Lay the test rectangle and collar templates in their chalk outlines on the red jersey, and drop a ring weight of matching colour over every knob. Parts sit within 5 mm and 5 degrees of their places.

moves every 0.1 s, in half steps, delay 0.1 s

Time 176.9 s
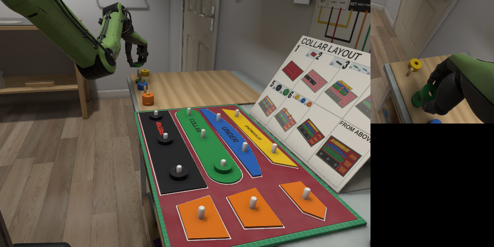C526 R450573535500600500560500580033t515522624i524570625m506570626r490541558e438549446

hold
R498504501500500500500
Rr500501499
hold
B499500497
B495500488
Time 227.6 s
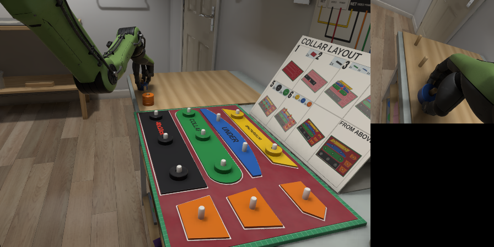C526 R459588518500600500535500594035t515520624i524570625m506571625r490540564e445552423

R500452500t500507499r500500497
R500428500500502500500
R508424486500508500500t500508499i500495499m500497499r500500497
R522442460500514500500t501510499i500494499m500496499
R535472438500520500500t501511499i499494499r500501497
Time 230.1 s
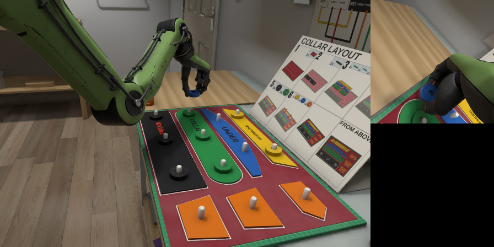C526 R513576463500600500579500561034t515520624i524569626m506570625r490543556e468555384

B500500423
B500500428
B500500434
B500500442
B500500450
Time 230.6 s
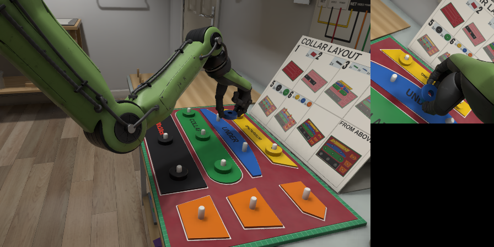C526 R536576423500600500593500537034t515520624i524569626m506570625r490543556e471555360

B500500461
R497500501 B500500471
B500500483
R499498504
hold
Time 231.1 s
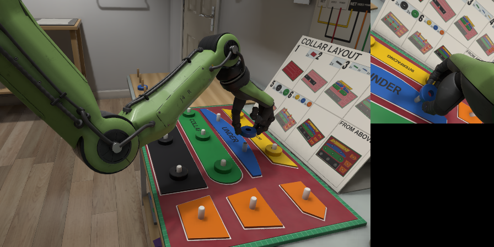C526 R543576402500600500597500524034t515520624i524569626m506570625r490543556e470555348

hold
hold
hold
R499512506500496500500
R497526512500494500500
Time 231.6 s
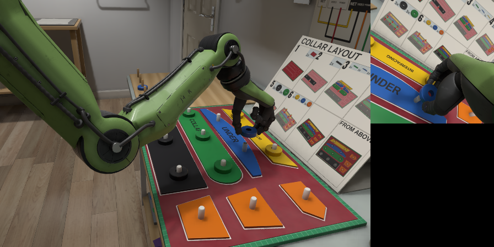C526 R543576403500600500597500524034t515520624i524569626m506570625r490543556e470555349

R496534509500494500500
R499534504500496500500t502512498m500496499
R500536500500496500500
R500536500
R498528500
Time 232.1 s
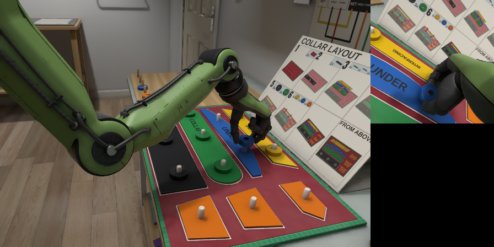C526 R542585404500600500596500529034t515520624i524569626m506570625r490543556e467557349

R500518500
R500508500
hold
hold
hold
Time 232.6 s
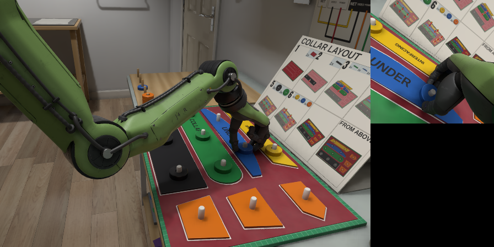C526 R542589404500600500596500529034t515520624i524569626m506570625r490543556e466558348

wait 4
Rt501506499i499496499m500498500
Rt501500500i500499500m500499500
Rt500498500i500502500m500502500
Rt500497500i500503500m500503500
Rt500497500i500504500m500504500
R498500500t500495500i500508500m500507500r500499502
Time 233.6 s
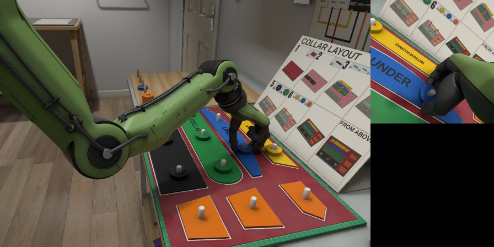C526 R542589404500600500596500529038t516518625i524571626m506571625r490543556e466558348

Rt500498500r500499505
Rr500499505
R500500500r500499506
Rr500499505
R500490500r500499505
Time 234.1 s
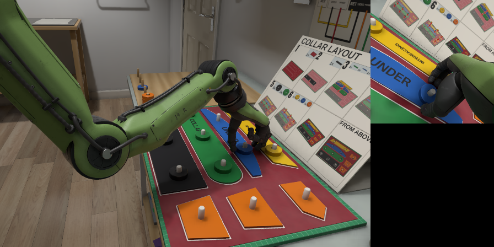C526 R542589404500600500596500529049t516515624i524579626m506578625r490541561e466558348

R500470500
R497450512500498500500
R491434535500492500500
R484438564500480500500
R476462587500470500500
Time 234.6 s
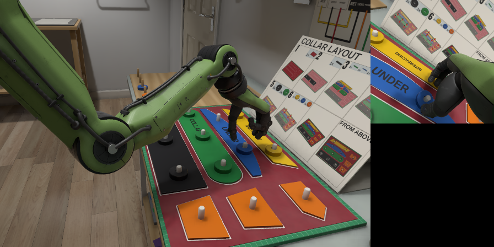C526 R542580407500600500595500531049t516515624i524579626m506578625r490540566e468556351

R473484600500464500500
R471494606500464500500
R473500609500464500500
R471504608500466500500
R474504597502472500500
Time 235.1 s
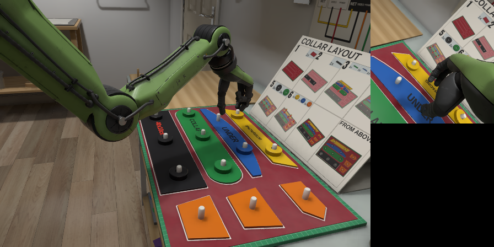C526 R535575433500600500581500559049t516515624i524579626m506578625r490540566e466552371

R479502575502480500500
R486502546500486500500
R493500519
R497500505
hold
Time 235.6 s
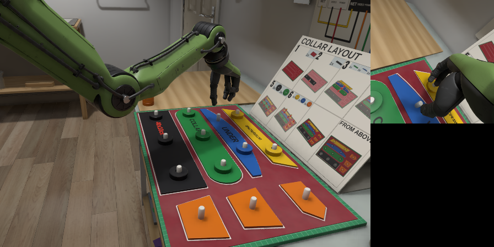C526 R530575450500600499569501572049t516515624i524579626m506578625r490540566e465546382

hold
B496500504
B485500515
B469499531
R494494498 B455498545
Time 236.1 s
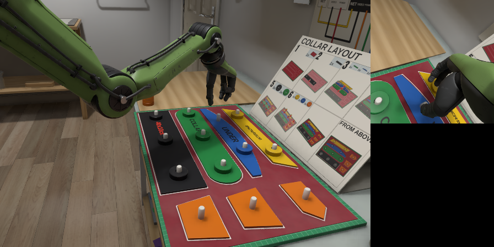C526 R526576451499600499567501574049t516515624i524579626m506578625r490540566e463546381

R492492498 B447497553
R496496499501500498500 B445497555
B448498551
B456498543
R503502499 B469499531
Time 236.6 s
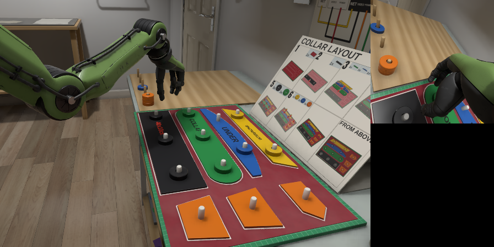C526 R486575456500600500552500585049t516515624i524579626m506578625r490540566e439546376

R502502501 B486500515
R505504503 B504500508
B521500518
B536501534
R498504508 B547502547
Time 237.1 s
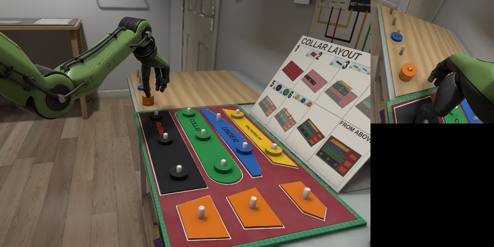C526 R477575464500600500546500589049t516515624i524579626m506578625r490540566e434547378

B554502553
B556503554
R500500500500500500500 B552502550
B542502540
B529501527
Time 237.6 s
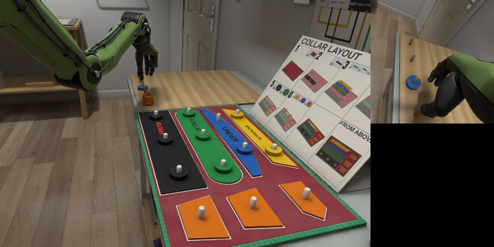C526 R463576509500600500528500596049t516515624i524579626m506578625r490540566e436546415

R498494493 B513500513
R503494491
hold
hold
hold
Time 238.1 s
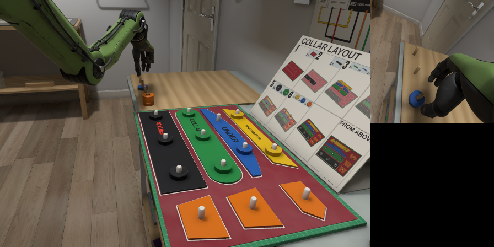C526 R460575516500600500525500597049t516515624i524579626m506578625r490540566e436547425

hold
hold
hold
R497514503
R496532510500498500500
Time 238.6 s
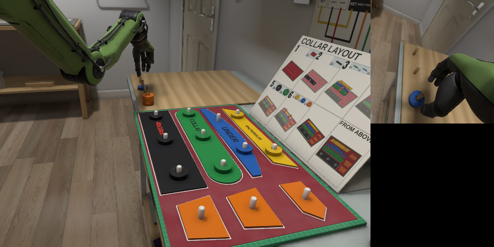C526 R460575517500600500525500597049t516515624i524579626m506578625r490540566e436547425

R496544507
R497544503
R499546499
R500544500
R500536500
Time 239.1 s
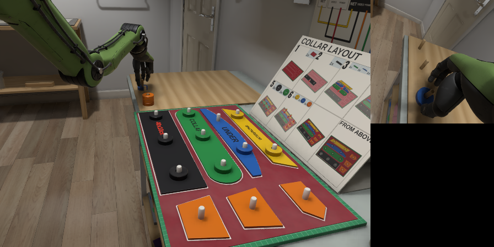C526 R459587518500600500524500597049t516515624i524579626m506578625r490540566e436547424

R500524500
R501512499
R501504499
hold
Ri499499500
Rt499504500i499495500m500496500
Rt499505500i500494500m500495500
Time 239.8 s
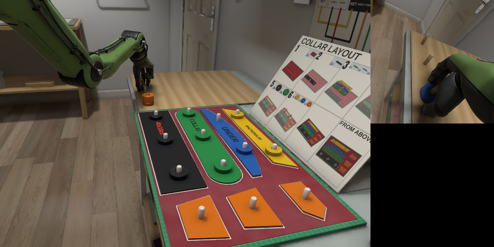C526 R459591518500600500524500597049t516515624i524579626m506578625r490540566e436548424

Rm500495500
Rt500505500i500494500m500495500
Rt500505500i500494500m500495500
Ri500494500m500495500
Rt500500499m500500499
